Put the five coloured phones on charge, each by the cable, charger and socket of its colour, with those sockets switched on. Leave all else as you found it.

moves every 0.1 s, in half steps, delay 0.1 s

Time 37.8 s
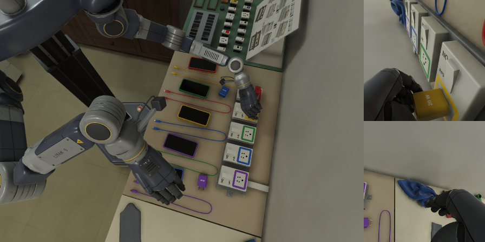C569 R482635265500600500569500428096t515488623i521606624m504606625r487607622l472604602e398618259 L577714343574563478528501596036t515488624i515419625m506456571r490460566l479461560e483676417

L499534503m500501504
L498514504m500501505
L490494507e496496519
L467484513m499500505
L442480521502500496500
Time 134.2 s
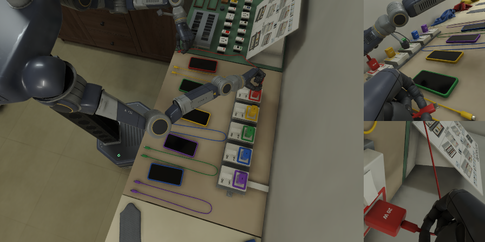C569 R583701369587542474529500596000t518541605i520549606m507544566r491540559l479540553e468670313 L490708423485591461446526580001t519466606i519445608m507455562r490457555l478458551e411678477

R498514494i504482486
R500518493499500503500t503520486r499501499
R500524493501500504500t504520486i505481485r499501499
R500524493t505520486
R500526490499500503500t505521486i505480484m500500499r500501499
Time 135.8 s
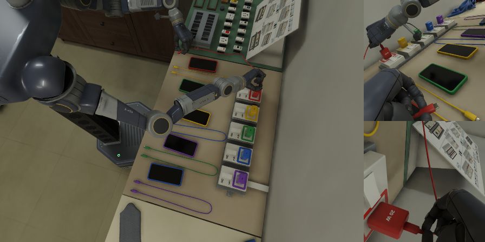C569 R583702369587544476527499596000t514538605i519556606m507544568r490540563l479540556e470668312 L490710423492592461430523567001t519466606i519445608m507455562r490457555l478458551e403682475

R496496498500500500500t503493501i500502500r500500502 L497514502508442504500t501487494i503514491e445530463
R493494500t499495500i499504501m500500501r500500502l500500502 L497514502508440504500t502485492i504516488e451532454
R485490503t498496499i499506500r500500502 L498514501506440505500t502482491i504518487
R477486506 L499514503505442507500t503480489i505519485
R465482512502502506500 L501516504505442507500t503478486i505521483
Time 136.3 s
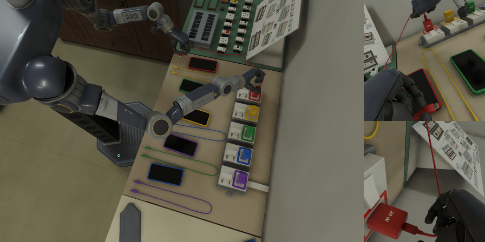C569 R582701369586544476527500596017t517524607i517569608m506543574r490540565l478539559e469669311 L491714424509594467403516520001t519466606i519445608m507455562r490457555l478458551e388692462

R453476523503506515500 L499516503505440507500t503477486
R446474538507512527500 L499516503504440509500e496522425
R440476551510516539500 L499516503504442509500i505521483e508510463
R439482559513518547500 L499516503503442508500e513508466
R441492563514520551500 L499516503500440507500e517512444
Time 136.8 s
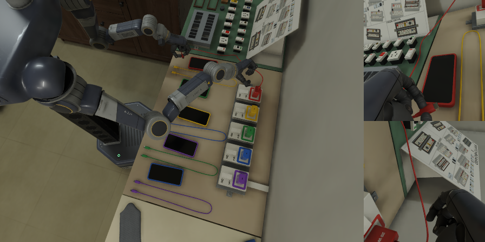C569 R568696377573562472535501594020t517522606i517572607m506543574r490540566l478539559e468670313 L492718425518596477407509466001t519466606i519445607m507455562r490457555l478458551e385699442

R441500563516522552500 L498516501500440507500t502480489i504519486l501500500
R441506558518522551500 L496518501500442507500
R441508555521522551500 L493518497498442508500t503478486i505521484e519488345
R441510558521522551500 L496518498497442507500t503477485i505521483
R442512560523520550500 L501516502497444507500t503478486i505520484
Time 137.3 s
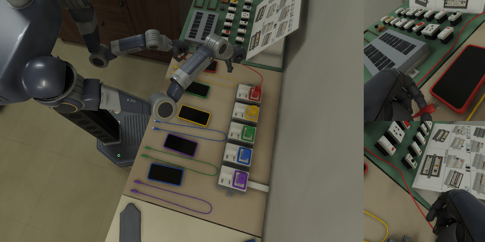C569 R551698394529592475551507586020t517522606i517572607m506543574r490540566l478539559e473663328 L492723426521597487439502421001t518466606i519445607m507455562r490457555l478458551e390700412

R443516559527520549500 L499516503497448507500t503482490i504517488m500500499l500500499
R446528552529522548500 L498516501498460504500t502486493i503513491m500500498r500499499
R448538548527522547500 L497518499498472501500t501490495i502511493m500500499
R454546542528520544500 L498516501500484500500
R461548535526518538500 L498512501m500500501r500501500
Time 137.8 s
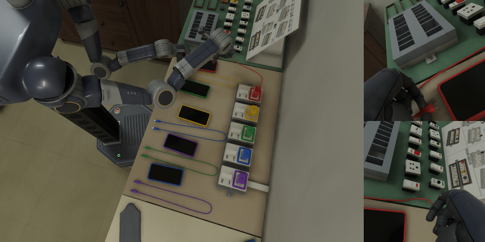C569 R534705411479598499563514576020t517522606i517572607m506543574r490540566l478539559e472662339 L492728426521597493478498403001t519466606i519445608m507455561r490456555l478458550e398693392

R473538524518514526500
R483522514513508515500
R489510505507504507500
hold
hold
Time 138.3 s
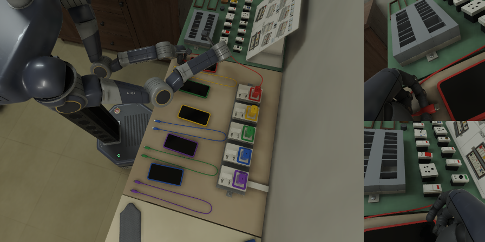C569 R526714418458589517567517572020t517522606i517572607m506543574r490540566l478539559e469665342 L492729426522597493480498402001t518466606i521445608m507454562r490457555l478458550e398693392

hold
hold
R503506498500510500500 L497502499501496504500t503489495m500500501r499500501l500500501
R510514493500522500500 L497504499503490508500
R516526489500534500500 L500508500502484510500
R521534485500544500500e487526477 L502510499504482512500e541470462
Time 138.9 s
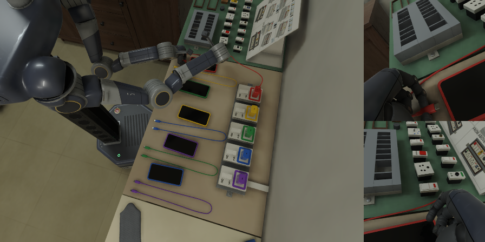C569 R528716417461589522575517563020t517522606i517572607m506543574r490540566l478539559e468669340 L492730426518598496485498401001t519466606i521445608m507454563r489457556l478458551e402691388

R523538484500550500500 L503506498504486509500e536468461
R521538488500546500500 L503502498e525476473
R510536493499534498500 L500500500501498502500
R499532498499520498500
R494526499
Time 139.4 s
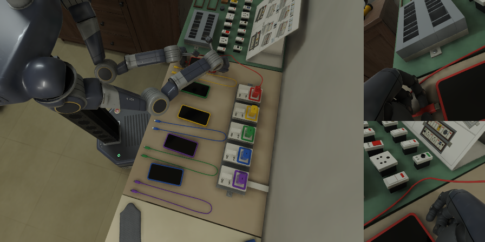C569 R534726415471589535593517532020t517522606i517572607m506543574r490540566l478539559e464674337 L493732426512599499494500400001t520466606i521445608m507454563r489457556l477458551e407686382

R494518499
R492516498
R493516497
R492518496
R493520497
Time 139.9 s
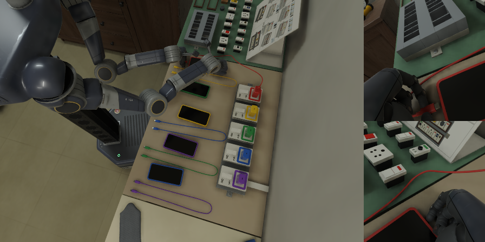C569 R533730415473589536594517529020t518523605i517572607m506543574r490540566l478539559e463675337 L493732426512599499494500400001t520466606i521445608m507454563r489457556l477458551e407686382

Rt498498503
R493520497t497498503
Rt497498504
Rt496498504
hold
Rt495497504
Rt495497505
Rt495497505
Rt495497505
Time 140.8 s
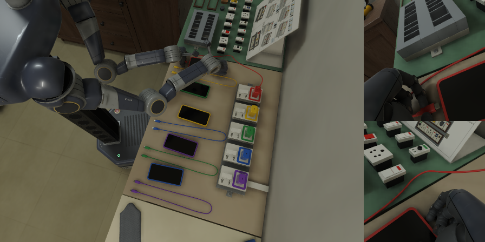C569 R533730415473589536594517529020t518522605i517572607m506543574r490540566l478539559e463675337 L493732426512599499494500400001t520466606i521445608m507454563r489457556l477458551e408686382

Rt495497505
Rt494497504 L501500502
Rt494497504 Le506492491
Rt494497504 L501502502t503489495
hold
Lt503488494i500513492
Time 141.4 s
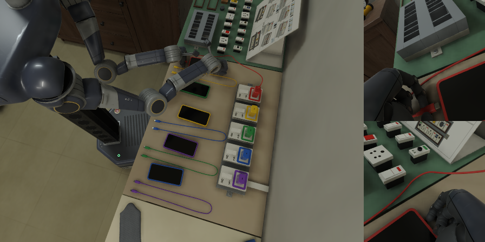C569 R534730415473589536594517529020t517522606i517572607m506543574r490540566l478539559e463675337 L493732426512599499494500400001t520466606i521445608m507454563r489457556l477458551e408685381

Li500512492
L498500501497504499500t502489495i500511493
Rt494496504 L498500501497510499500
L499500503500512500500i502510494
L501500502500510500500
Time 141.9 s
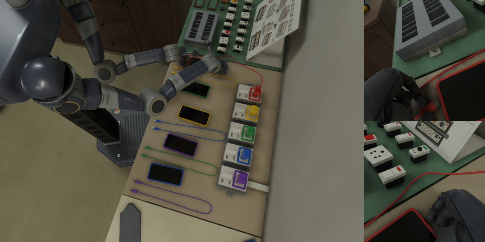C569 R534730415473589536594517529020t517522606i517572607m506543574r490540566l478539559e463675337 L493732426512599497489499401002t522466606i520445608m507454563r489457556l477458551e407686382

L503500501499506498500
hold
L500500500500502500500
hold
hold
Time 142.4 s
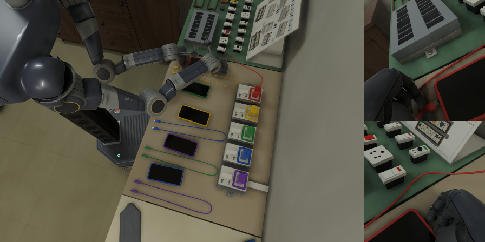C569 R534730415473589536594517529021t517522606i517572607m506543574r490540566l478539559e463675337 L493732426513599497484499401001t522466606i519445607m507454563r489457556l477458551e406686382

hold
L500500500499504498500t499489495
L498500501498510497500
L497502502499518496500
L498502504500524493500
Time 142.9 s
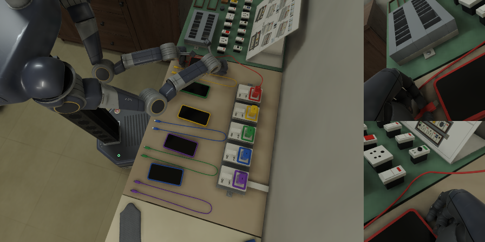C569 R534730415473589536594517529021t517522606i517572607m506543574r490540566l478539559e463675337 L493732426514599495476498403001t521466606i519445607m507454563r489457556l477458551e403688384

L499500503497526492500t500488494i502511493
L499500503498524494500t500485492i503514491
L503500501499516496500t500489495i502511494
L504500499i501511493
L502500499499502498500t500489495i502510494
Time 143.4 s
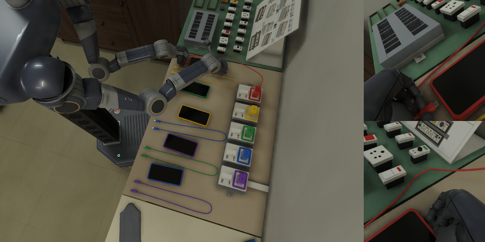C569 R534730415473589536594517529020t516522606i517572607m506543574r490540566l478539559e463675337 L493732427518598491460499408001t521466606i519445608m507454563r489457556l477458551e397692389

Rt495496503
hold
hold
hold
L500500500501496502500
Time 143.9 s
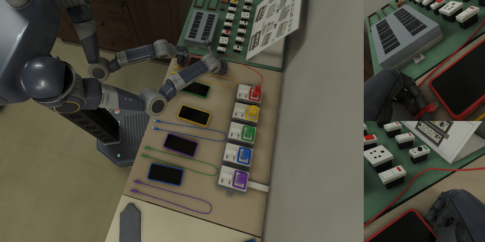C569 R534730415473589536594517529021t517522606i517572607m506543574r490540566l478539559e463675337 L494732427519598491460499409001t521466606i519445608m507454563r489457556l477458551e397692389

L502500499501492502500
L502502499501490502500
L502502499501488502500
Rt495497503 L502500499501490502500
L502500499501494502500t500489495
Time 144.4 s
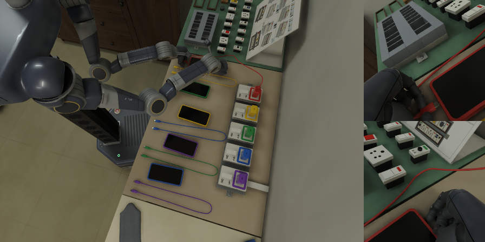C569 R534730415473589536594517529021t517522606i517572607m506543574r490540566l478539559e463675337 L494732426518598493467499405001t521466606i519445608m507454563r489457556l477458551e399690387

L503500498
L503500498500498500500
R489524495 L505500497502496499500i502511493
Rt495497502 L507500495502494499500t501487493i503513491
R489524495 L507500495500494500500t501484492i503515490
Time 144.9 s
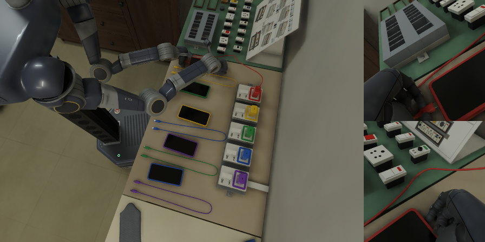C569 R533730415473589536594517529020t516522605i517572607m506543574r490540566l478539559e463675337 L495732426518598495471500404001t520466606i519445608m507454563r489457556l477458551e401689385

L507500495500496500500t502482489i504517488
R489524495 L505500497500498500500t503480488i505519487
Lt503478486i505521484
Lt503477485
hold
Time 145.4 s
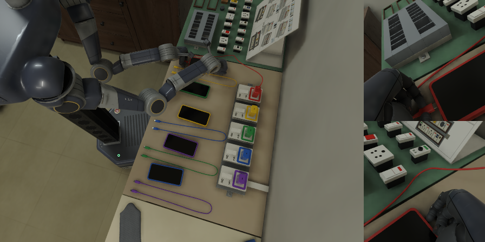C569 R533730415473589536594516529020t516523605i517572607m506543574r490540566l478539559e463675337 L495732426518598496474500403001t519465606i519445607m507454563r489457556l477458551e402688384

Rt496495502
hold
L504500495
L505500494497494499500
R489524495498500501500 L504500492497486499500
Rt497495501 L506500491496482498500
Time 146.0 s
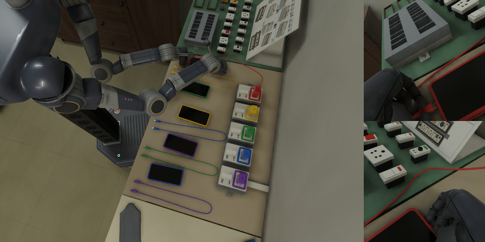C569 R533730415473589536594516529020t516523605i517572607m506543574r490540566l478539559e463675337 L495732426518598495476500403000t518465606i519445607m507454563r489457556l477458551e403688384

L508500490495482496500
L508500490498488497500
Rt498494501 L507500493501494502500
L508498494503500505500
Rt498493501 L508498494503502505500
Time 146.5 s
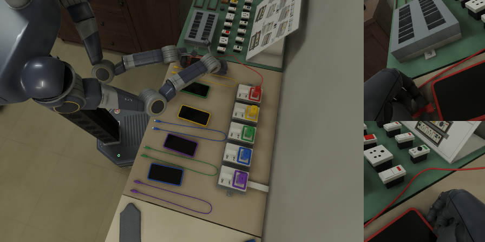C569 R533730415474589536594516528019t516523605i517572607m506543574r490540566l478539559e463675337 L495732425519598497490499401000t518465606i519445607m507454563r489457556l477458551e406685381

R487524499 L508500494500502500500
Rt498494501i500498499 L505500494498500497500
Rt500507499i502489496m500500498r500500498l501500499 L504500495
Rt501517496i503482492m500500497r500500497l501500497 L505500497499500498500
Rt502524493i505477489
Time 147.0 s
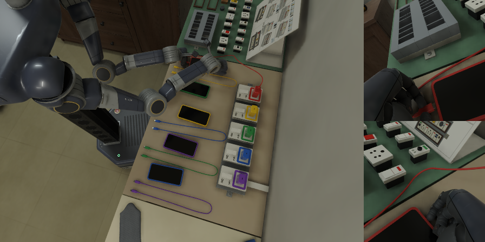C569 R533730415473589536595517528023t517520605i517573607m506544573r490540565l479539559e463676337 L496732425518598497490499400000t518465606i519445607m507454563r489457556l477458551e407685381

Rt500518495i504478490m500500497r500500497
Rt499508499i503482493m500500497r500500497l501500498
Rt498497503i500489496m500500497l501501498
Rt498491505i501495499m500500497r500500497l500501498 Lt505482490i504517489
Rt497487506i500498501m501500497l500500498 Lt501494497i501507497
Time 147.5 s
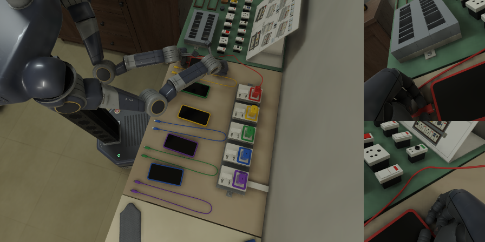C569 R534731414474589537595516527000t520539600i518566605m506544569r490540561l479540555e463676337 L495732425518598497491499400000t517465606i519445607m507454563r489457556l477458551e406685381

R481518501t497486506i500500501m501500497r500501497l500500498 L505500497t500501500i500499500
Rt497488505i500500501m500500497l500500498 Lt500502500i500499500
Ri500500501m500501499l500501499 Lt501504500i500498499
Rt498493503m500501501r499501501l500500501 Lt501505501i500497499
Rt498496503i500498500m500500503r499500502l500500502 Lt500505500i499494499m500501505r500502503l500501501
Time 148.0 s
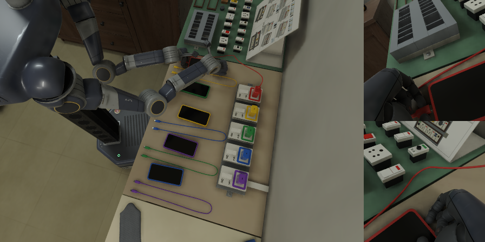C569 R533730414474589537595516528014t519527603i517568607m506544565r490541558l479541552e463676337 L496732424519598497490499400005t517468606i518442608m507454563r489457556l477458551e406685381

Rm500499503r500500503l500499503 Lt500501500i499495500m500502507r500501503l501503504
Ri500498500m500499503r500500503 Lm500502507r501502507l501503506
Ri500499500m500500503l501499502 Lm500500506r500500504l501501503
R492518498m500500503r500500502l501500502 L497500502t500499500m500500505r500501503l501500502
R493518497 Li500501500r500500502l501500502
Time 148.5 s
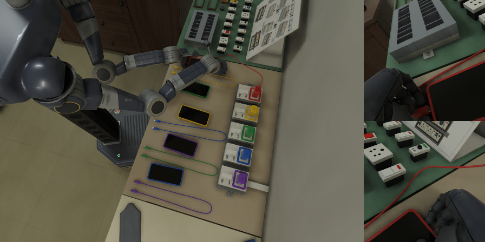C569 R533731415473589536594517528015t519525603i517567607m507543569r490541561l478540556e463676337 L496732424519598497490499401009t517470606i518436607m507457571r490459562l478461556e407685381

Rm500500502r500499502 L498500504
R493516497l500500501 Lr500500502
Lr500500502l500500502
L498500501
hold
Lr500501501
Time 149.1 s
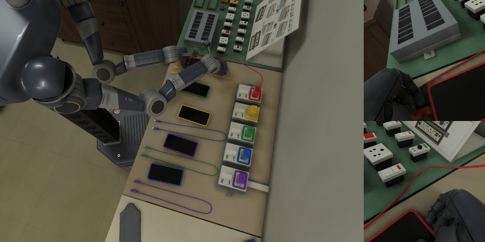C569 R533731415473589536594517528015t519525603i517567607m507544572r490540564l479540558e463676337 L496732425519598497490499401008t517469606i518437607m507457574r490459565l478461559e406685381

hold
Rm500500501
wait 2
L497502499499504491500
L496502501499510484500e459524526
Rt497497503i499504500 L493504500497516478500
L493504500496518473500t500496500i500504500
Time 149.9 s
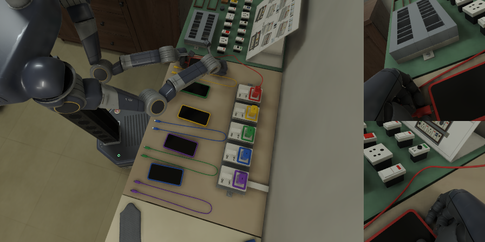C569 R533731415473589536594517528015t519525603i517567607m507544573r490540564l479540558e463676337 L495732425527596495485499401007t517469606i518437607m507457574r490460566l478461559e402687383

Ri499505500m500500502r500500502l500500502 L496504501497514475500
Rt497496503 L497504499497510482500i501504501
Rt496495503r500500502 L498502501498506490500t500497501i501504501
Rt496495504i500502500 Lt500500501i500500501
Rt495495504i500501500l501499500 Lt500493496i501508495m500500499r500500499l500500499
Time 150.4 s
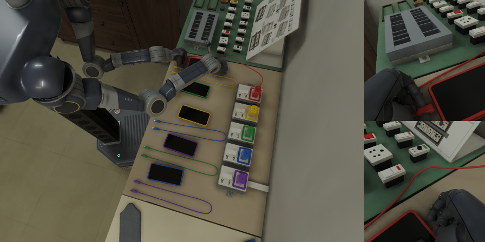C569 R534730415474589536595516528018t519524604i517572607m507544574r490540566l478540559e463675337 L495731425542590489475500403002t518466607i519442608m507457574r490460566l478461559e389694394

Rt495494504i500499500 Lt502484490i503516489m500500497r500500497l501500497
Ri500499500 L499504498t503478485i505521484
Rt494494504 Lt502481488i504519488m500500497r500500497
Rt494493504 Lt502482489i504518488m500500497r500500497l501499498
Lt503479487i505521486m500500497l501500498
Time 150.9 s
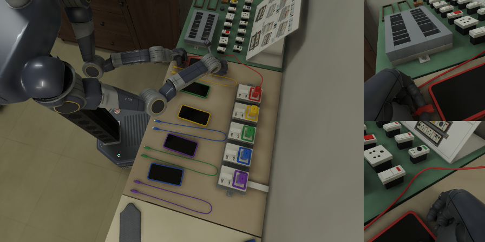C569 R534730415474589537595516528020t517523605i517572607m507544574r490540566l479539559e463675337 L495731424542590489475500403000t518464606i519442608m507456570r490460562l479460556e389694394

Rt495494504 Lt503477485i505523484m500500497r500500497l500500498
Rt495494504 Lm500500497r500500497l500500498
L500504500t503477484m500500497l500500498
R491524497t496496504 Li505523483m500500497r500499497l500499498
hold
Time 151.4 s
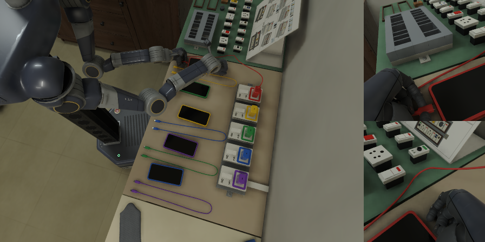C569 R534730415473589536594517528024t516519606i517572607m507544574r490540566l479539559e463675337 L495731425542590489475500403000t518464606i518442608m507456565r490460559l479460553e389694394

Rt496499503 Lm500499498l500499499
hold
Rt497500503 L502504496499492498500r500499499l500499499
Rt497501502 L504504492498482497500
L508504490497478495500
R489524498t497501502 L510506486495478493500t504477484i505524482r499499499
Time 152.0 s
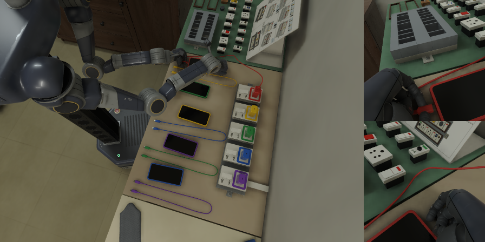C569 R533730415473589536594517528023t516520606i517572607m507544574r490540566l479539559e463675337 L495731424545589493484500401000t517464606i519442608m507455563r490459557l478458551e390693391

R489524498t497501502 L511506485498484497500
R487526499 L513504486500492500500
R486526500t498499503 L512504489501498502500
R486526500t499498503 L510504490501502502500
R486526500t499496504
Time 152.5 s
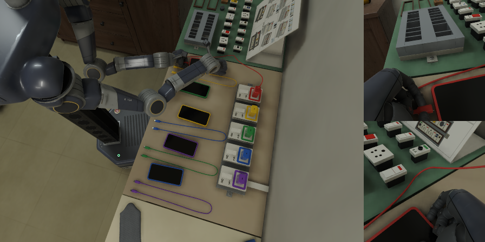C569 R533730415474589536595516528019t516525604i516575608m507544574r490540566l479539559e462676337 L497731423546589498494501400000t516463606i518442608m507455563r490458556l478458551e394690387

R484526501i501496500 L507504493497500499500
Rt499495504 L507504493496500498500
Rt499494504
Rt499493504i501495499
Ri501494499
Rt499492504
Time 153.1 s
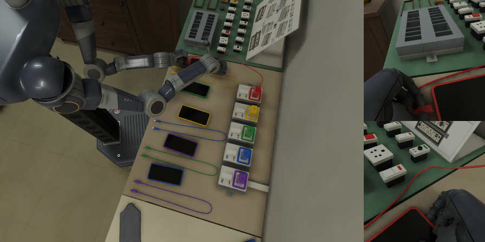C569 R533730415474589537595516528020t517524605i516575608m507544574r490540566l479539559e462676337 L497731423547588498495500400000t516463605i518442609m507455563r490458556l478458551e394690386

Ri501493498
hold
hold
Rt497496503i501492498
hold
Rt496498502i501491497
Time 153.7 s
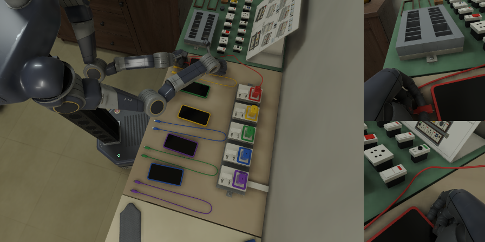C569 R533730415474589537595517528025t518519606i516575608m507544574r490540566l479539559e462676337 L497731423547588498495500400000t516463606i518442609m507455563r490458556l478458551e394690386

Rt496499502
Ri501490497
Rt495500501
Rt495501501i502489496
hold
Rt495502500
Ri502488496
Rt494502500
Ri502487495
hold
Ri502486495
hold
Ri503485494 L508504494498500497500
L510506493495500493500
L512506492493498490500
Ri503484493 L513506491494498492500
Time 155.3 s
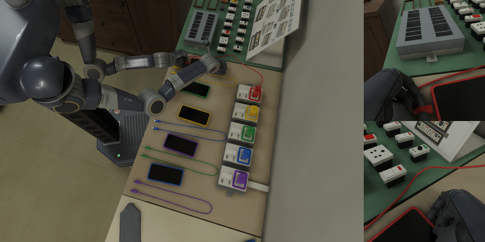C569 R533730415474589537595517527024t518519606i516575608m507544574r490540566l479539559e462676337 L497731423548587497496499400000t516463605i518442608m507455563r490458556l478458551e393690387

L513506491498500497500
Ri503483493 L515506490500502500500
L516506491501504502500
Ri503482492
R483526500 L514506493497502499500
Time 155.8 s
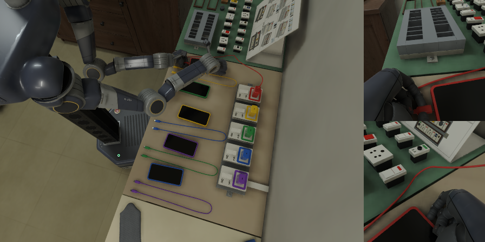C569 R533730415474589537595517527024t518520606i516575608m507544574r490540566l479539559e462676337 L497731423550587498497499400000t515463605i518442608m507455563r490458556l478458551e393690387

L513506491496500498500
Ri504481491
hold
hold
Ri504480490 L516506491498504497500
L516506491497504495500
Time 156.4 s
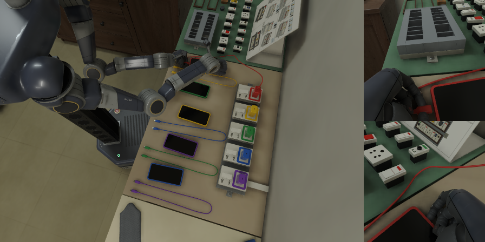C569 R533730415474589537595517527024t518520606i516575608m507544574r490540566l479539559e462676337 L497731423550586498498498400000t515463605i518442608m507455563r490458556l478458551e393690386

L513508491495502493500
Ri504479490 L515508490494500492500
Ri504479489 L516508491495500496500
R481528501 L516508491498502501500
Ri504478489 L518508490501504502500
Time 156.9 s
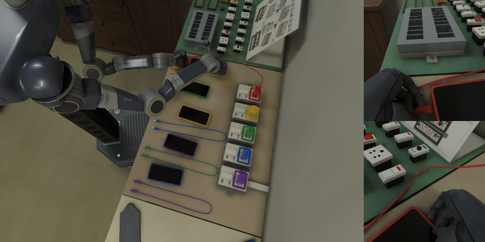C569 R533730415474589537595517527024t518520606i516575608m507544574r490540566l479539559e463676337 L498731423553584496499496400000t515463605i518442608m507455563r490458556l478458551e392690387

hold
Ri504477488
R478528500i505477488 L515508490496502498500
hold
hold
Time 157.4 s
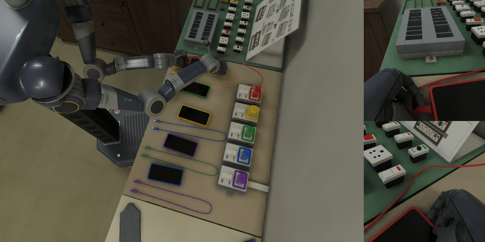C569 R533730415474589537595517527024t518520606i517575608m507544574r490540566l479539559e462676337 L498731423553585497498497400000t515463605i518442608m507455563r490458556l478458551e393690387

R480528502t494502501
hold
hold
hold
Ri502482491
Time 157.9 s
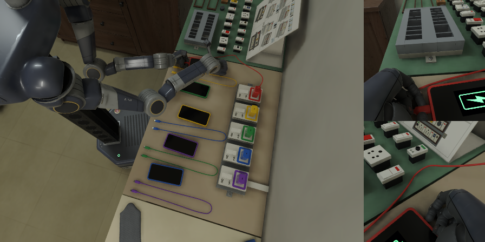C569 R533730414474589537595516527021t518521605i518570606m507544574r490540566l479539559e463676337 L498731423553585497498497400000t514463605i518442608m507455563r490458556l478458551e393690387

Rt495501501i502482492
Ri502483493
Lt507478486i506524483r500499500
R478528500i503483494 L512506492t506485492i504517489m500500502r500500502l500500501
R481528501t496498502i502486495 L508506494t504498498i501503496m500501507r500501506l501501503
